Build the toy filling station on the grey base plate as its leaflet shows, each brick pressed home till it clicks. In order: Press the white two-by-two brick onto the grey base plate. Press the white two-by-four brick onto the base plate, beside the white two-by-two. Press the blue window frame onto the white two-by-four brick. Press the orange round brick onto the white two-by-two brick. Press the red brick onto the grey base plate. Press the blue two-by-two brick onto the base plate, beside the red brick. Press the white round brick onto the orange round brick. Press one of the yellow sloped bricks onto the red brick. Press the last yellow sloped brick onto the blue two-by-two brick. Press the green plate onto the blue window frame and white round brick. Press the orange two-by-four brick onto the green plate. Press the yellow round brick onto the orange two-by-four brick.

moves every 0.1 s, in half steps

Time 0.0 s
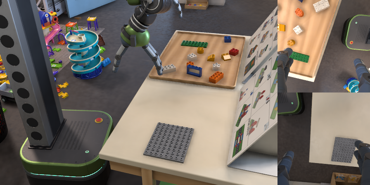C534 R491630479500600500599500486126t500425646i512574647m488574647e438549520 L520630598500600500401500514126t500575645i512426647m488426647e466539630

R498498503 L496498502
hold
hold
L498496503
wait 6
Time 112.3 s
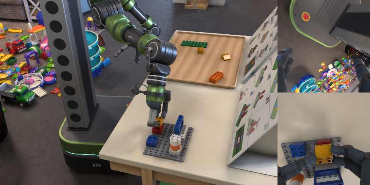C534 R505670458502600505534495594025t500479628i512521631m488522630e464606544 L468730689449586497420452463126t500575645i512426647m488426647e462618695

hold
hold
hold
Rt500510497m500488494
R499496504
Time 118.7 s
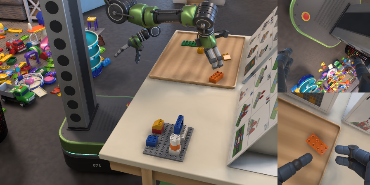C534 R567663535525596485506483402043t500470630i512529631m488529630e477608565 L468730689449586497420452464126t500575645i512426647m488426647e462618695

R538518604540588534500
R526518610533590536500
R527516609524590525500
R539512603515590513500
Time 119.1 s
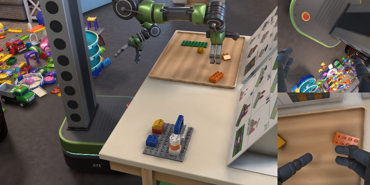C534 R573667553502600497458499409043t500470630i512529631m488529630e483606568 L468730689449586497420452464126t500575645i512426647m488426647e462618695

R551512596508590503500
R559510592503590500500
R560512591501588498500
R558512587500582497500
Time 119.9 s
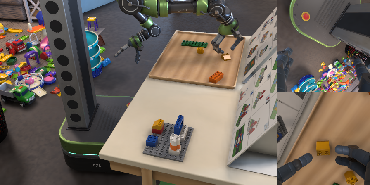C534 R589671578500600500404500471043t500470630i512529631m488529630e486606581 L468730690449586497420452464126t500575645i512426647m488426647e462618695

hold
R499504502
hold
hold
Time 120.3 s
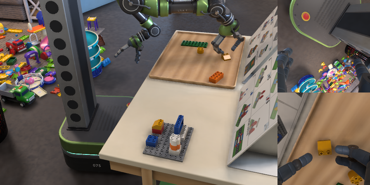C534 R589672579500600500404500473043t500470630i512529631m488529630e486605581 L468730690449586497420452464126t500575645i512426647m488426647e462618695

hold
hold
hold
R497500498
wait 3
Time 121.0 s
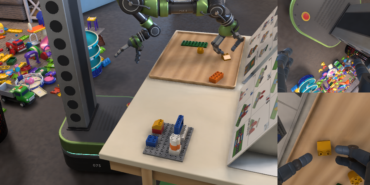C534 R589672579500600500404500473043t500470630i512529631m488529630e486606581 L468730690449586497420452464126t500575645i512426647m488426647e462618695

R497514500t500504500i500495500m500496501
R496530499t500505500
R496536499t500505500i500495500m500495500
R497530500t500505500i500495500m500495500
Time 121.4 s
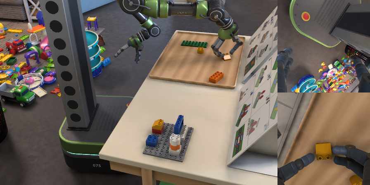C534 R589676579500600500404500473033t500475630i512524631m488525631e487605581 L468730690449586497420452464126t500575645i512426647m488426647e462618695

Rt500505500i500495500m500495500
Rt500505500i500495500m500495500
Rt500499500i500495500m500499500
Rt500503498i500498498m500497498
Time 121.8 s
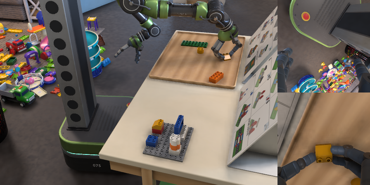C534 R589678579500600500404500473028t500477630i512521631m488523631e487605581 L468730690450586497420452464126t500575645i512426647m488426647e462618695

Rt500509495i500494497m500493497
Rt500515492i500491495m500490495
R498500499i500490495m500490496
Ri500489495
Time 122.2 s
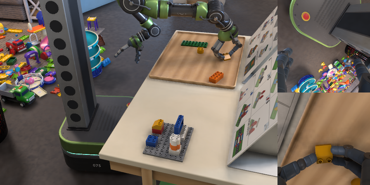C534 R589678579500600500404500473025t500479628i512521631m488522630e487605581 L468730690449586497420452464126t500575645i512426647m488426647e462618695

Rm500489496
hold
R493492493500494500500
R486478482498484499500
R472470460500466500500
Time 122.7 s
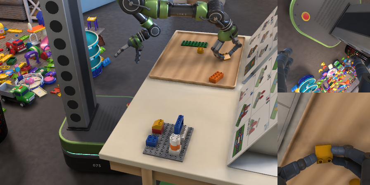C534 R588677578500600500404500470025t500480628i512521631m488522631e486606580 L468730690449586497420452464126t500575645i512426647m488426647e462618695

R455468433499442502500
R442472413499424502500
R436474401500414500500
R432476399500410500500
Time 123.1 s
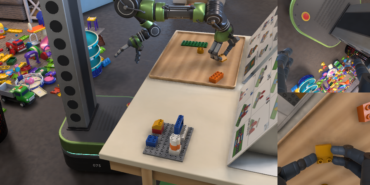C534 R580672565499600499422499438025t500480627i512521631m488522631e482607574 L468730690449586497420452464126t500575645i512426647m488426647e462618695

R432476396500408500500
R441476391494408495500t500511495i500488494m500488494
R457476382486408485500
R463476377476408475500
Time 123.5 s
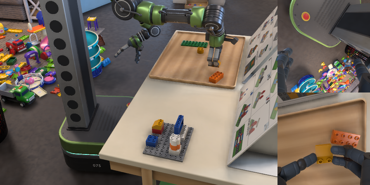C534 R570669547504600496463498407025t500480628i512521631m488522631e482606566 L468730690449586497420452464126t500575645i512426647m488426647e462618695

R460476377467408471500
R448480384461410472500
R438482388456412478500
R431484394454412489500
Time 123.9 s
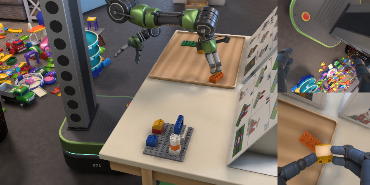C534 R563665527525595484512481403025t500480628i512521631m488522631e476608562 L468730689450586497420452463126t500575645i512426647m488426647e462618695

R429486394454414499500
R427488396454416506500
R427490396455418512500
R427490396459418519500t500510496
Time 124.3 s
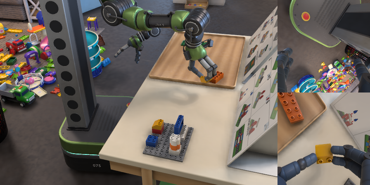C534 R552663509536590475554458427025t500480628i512521631m488522631e471609561 L468730689449586497420452463126t500575645i512426647m488426647e462618695

R427492396463418527500
R429492394467418533500
R428494391471416536500
R428496391477416538500
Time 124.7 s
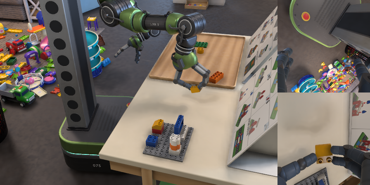C534 R540663492534590474586459469025t500479628i512521631m488522630e471608557 L468730689449586497420452463126t500575645i512426647m488426647e462618695

R428496391483414540500
R427498393493414544500
R425500396502412548500
R418502406514410549500
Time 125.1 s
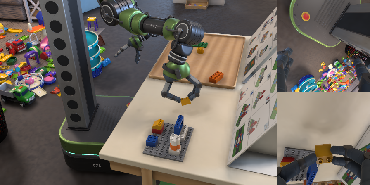C534 R528663474523596484597480516025t500479628i512521631m488522630e473604548 L468730689450586497420452463126t500575645i512426647m488426647e462618695

R404502421522408545500
R402500424521408535500
R408498419514408522500
R418500409506408512500
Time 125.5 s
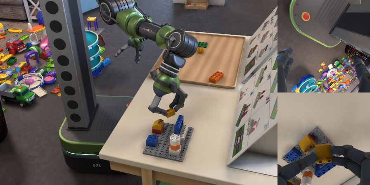C534 R513664461505600502578495562025t500479628i512521631m488522630e472600539 L468730689449586497420452463126t500575645i512426647m488426647e462618695

R427508403502410504500
R437518413499420502500t500510496i500488493
R452526430498438499500
R468526455497458498500
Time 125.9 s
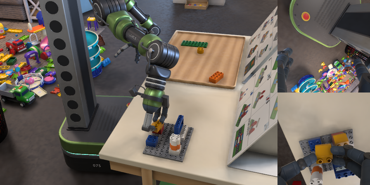C534 R502666446501600506543495590025t500479628i512521631m488522630e467598534 L468730689450586497420452463126t500575645i512426647m488426647e462618695

R485520477
R494512491
R498506499
R499502502
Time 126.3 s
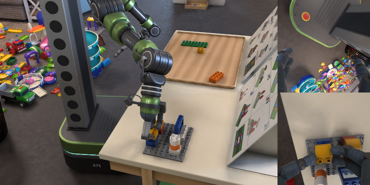C534 R500669443501600505534495594025t500479628i512521630m488522630e466598532 L468730689449586497420452463126t500575645i512426647m488426647e462618695

hold
hold
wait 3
R499496504
hold
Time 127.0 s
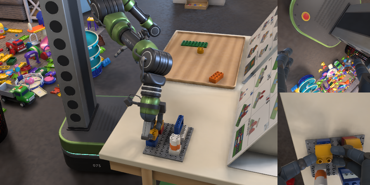C534 R500670443502600505534495594025t500479628i512521630m488522630e465598533 L468730689449586497420452463126t500575645i512426647m488426647e462618695

hold
hold
R499504504
R498508506497500500500
R498508506
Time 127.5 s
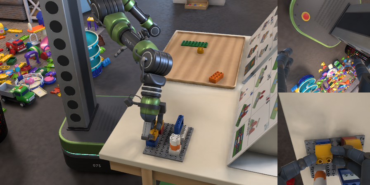C534 R500671444501600504534496594025t500479628i512521630m488522630e465598533 L468730689449586497420452463126t500575645i512426647m488426647e462618695

R496506505
hold
R498500503
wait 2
R499500502
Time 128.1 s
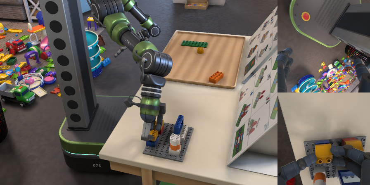C534 R500671444501600503534496594025t500479628i512521630m488522630e465599534 L468730689450586497420452463126t500575645i512426647m488426647e462618695

R499502502500502500500
R497504500
R499506502
R498512503
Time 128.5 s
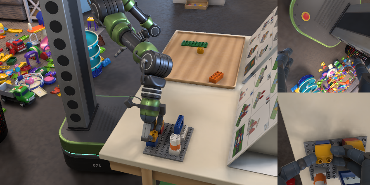C534 R500672444501600504534496594025t500479628i512521630m488522630e465598533 L468730689450586497420452463126t500575645i512426647m488426647e462618695

R496518505
R496524505
R495526506
R495522506
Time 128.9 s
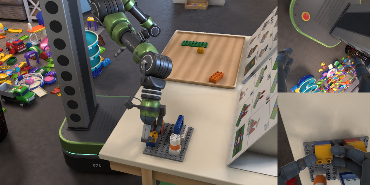C534 R500673444501600503534497594025t500479628i512521629m488521629e466598533 L468730690450586497420452464126t500575645i512426647m488426647e463618695

hold
R496512505t500513494i500490497m500491497
R498504503
R498500503500500500500
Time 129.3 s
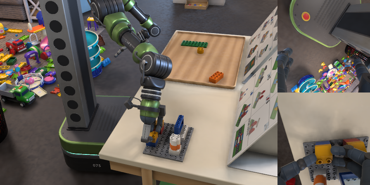C534 R500673444502600503534496594025t500479628i512521629m488521630e466598533 L468730690450586497420452464126t500575645i512426647m488426647e463618695

R498500503
R498500503
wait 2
R498500503t500507497i500494498m500494498
R498498503t500500499i500499500m500499500
Rt500498500i500501500m500501500
R498492503t500497500i500503500m500503500
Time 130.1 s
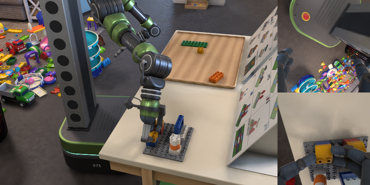C534 R500673444502600503534496594028t500477628i512521630m488523630e465599533 L468730689449586497420452463126t500575645i512426647m488426647e462618695

R498472503t500497500i500505500m500504500
R499446504t500492500i500509500m500508500
R503428510500504500500t500488506i500512505m500511505
R507422525500512500500
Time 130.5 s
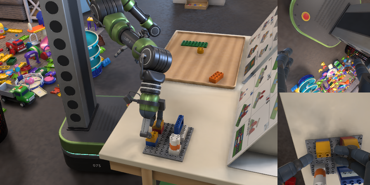C534 R500667444502600503535496594043t500470629i512529631m488530631e465600535 L468730689450586497420452463126t500575645i512426647m488426647e462618695

R518442560500530500500
R532466595498550499500
R555482614489566487500
R573486617477576474500
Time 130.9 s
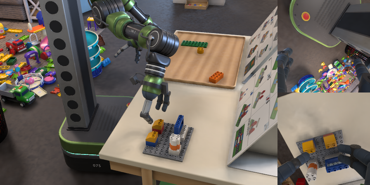C534 R505659456504600501555497583055t500464634i512535635m488535635e465605543 L468730689449586497420452463126t500575645i512426647m488426647e462618695

R578486628473580463500
R573486642476580455500
R563488655483578448500
R557492663494576444500
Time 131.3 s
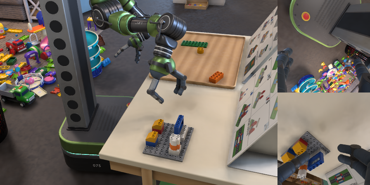C534 R518657478523595480585490551055t500464634i512535635m488535635e461613560 L468730689449586497420452463126t500575645i512426647m488426647e462618695

R555496666505574442500
R554498668514572443500
R554500668525570449500
R552504666534568453500
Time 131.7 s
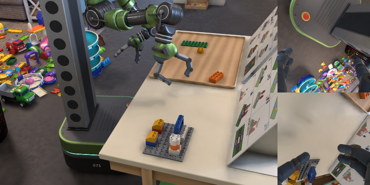C534 R528657505542586470591460512055t500464634i512535635m488535635e452617574 L468730690449586497420452464126t500575645i512426647m488426647e462618695

R555506666542566456500
R555508666548564461500
R555510666553564467500
R555512666558564475500
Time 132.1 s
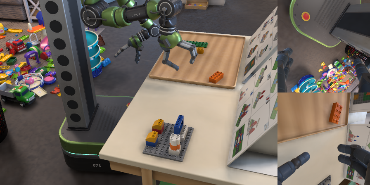C534 R537658532550582472576443469055t500464634i512535635m488535635e447618580 L468730690449586497420452464126t500575645i512426647m488426647e462618695

R557514667561564480500
R557516667564564487500
R557520667564566500500
R557522667563568511500
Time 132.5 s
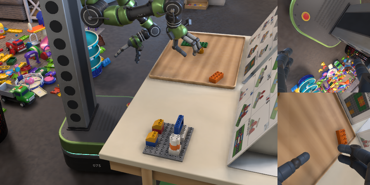C534 R546660559548586481552455427055t500464634i512535635m488535635e447618582 L468730690449586497420452464126t500575645i512426647m488426647e462618695

R558524668561570522500
R558526668556572528500
R554528670548574532500
R549530671541576535500
